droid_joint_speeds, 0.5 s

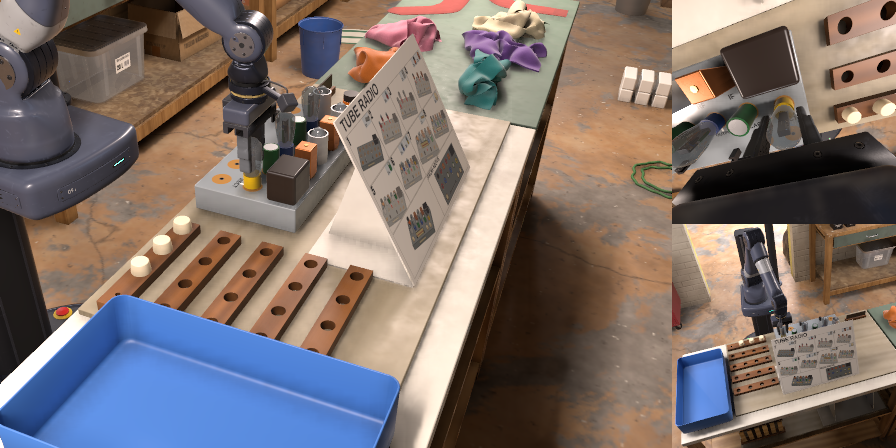R joints -19 34 97 0 49 12, 449 134 122, 0 0 -100, 12 -99 -1, 37. Torso joints 513. Base. Camera 1073 -789 750, -36 74 -57, 89 46 4

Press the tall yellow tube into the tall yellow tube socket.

[0.00, 0.01, 0.00, 0.00, -0.01, 0.00, 1.00, -0.001, 0.000, 0.000, 0.000]
